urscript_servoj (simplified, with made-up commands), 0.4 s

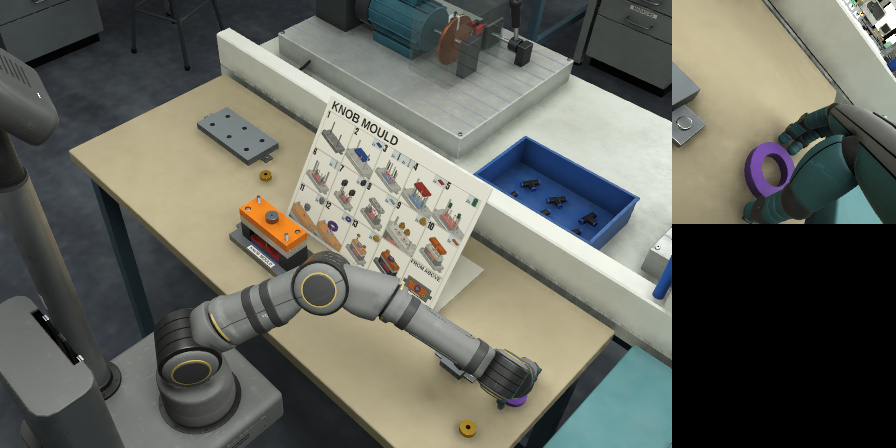R joints 29 56 -42 67 77 62 -88, 475 -397 12, 0 0 -100, 100 0 0, 60, tips 13 2 105, 18 77 106, 3 74 105. Torso joints 488. Base. Camera -243 -663 1151, 49 50 -71, 72 -70 0
servoj([0.5102, 0.9848, -0.7410, 1.1661, 1.3410, 1.0884, -1.5296])
rq_move(64)
set_thumb([0.013, 0.002, 0.105])
set_index([0.018, 0.077, 0.106])
set_middle([0.003, 0.074, 0.105])
set_torso([0.488])
set_base([0.000, 0.000, 0.0000])

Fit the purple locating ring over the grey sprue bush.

servoj([0.5089, 0.9819, -0.7407, 1.1724, 1.3405, 1.0873, -1.5331])
rq_move(96)
set_thumb([0.013, 0.006, 0.105])
set_index([0.018, 0.072, 0.106])
set_middle([0.003, 0.067, 0.105])
